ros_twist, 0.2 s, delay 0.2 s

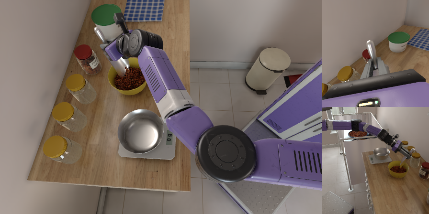R 531 -835 207, 14 -85 -52, -99 -15 -1, 17. Camera 691 -299 710, -25 -36 -90, -75 66 -5

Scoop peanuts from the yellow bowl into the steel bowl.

twist: {linear: {x: -0.003, y: 0.044, z: 0.018}, angular: {x: -0.69, y: -0.14, z: 0.13}}
gripper: {position: 0.000}
